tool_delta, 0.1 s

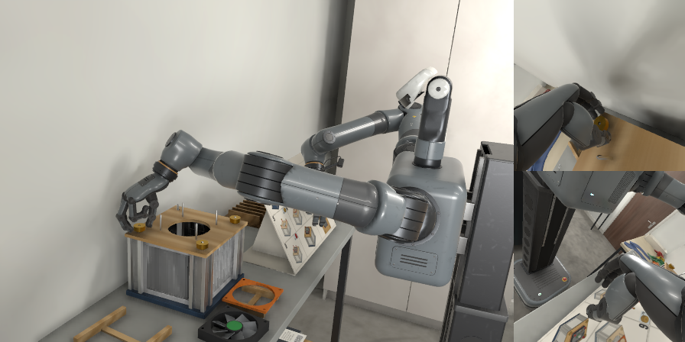R 220 561 1387, 0 100 0, -1 0 -100, 44, tips 17 16 123, 26 77 124, 6 77 124, -13 40 66. L -267 498 1129, -1 100 1, 86 0 51, 34, tips 17 -21 124, 26 -72 125, 6 -72 125, -13 -40 66. Base. Camera 697, 2 29 96, 100 -6 0

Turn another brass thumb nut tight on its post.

R500500500500500500501t499500500i500500500m500500500r500500499 L500500502500499460500t500500500i500500500m500499500r500500500 B500500500
